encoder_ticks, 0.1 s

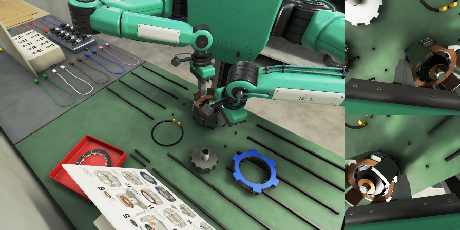R joints 99 19 -97 134 -97 76 -23, 345 13 905, 12 15 -98, -63 -75 -19, 0. L joints 98 44 -100 123 102 -77 37, 443 129 905, -12 -15 -98, -63 -75 19, 0. Torso joints 552. Base. Camera 877 215 1418, -56 -36 -75, -51 86 -3
3174,2261,939,3576,939,2914,1783,0,3165,2550,916,3445,3204,1174,2466,0,552,0,0,2048

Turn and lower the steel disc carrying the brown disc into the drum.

3174,2268,940,3586,930,2912,1788,0,3163,2557,919,3440,3211,1173,2455,0,552,0,0,2048
